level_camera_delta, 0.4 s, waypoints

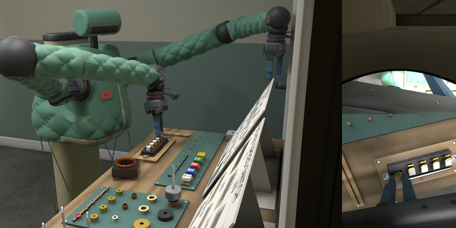R -50 440 1250, 8 98 -18, -33 -14 -93, 14. L 396 244 1341, 0 100 0, -53 0 -85, 110. Camera 491, 0 29 96, 100 1 0

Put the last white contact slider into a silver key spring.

R503502494505500503495 L500500500
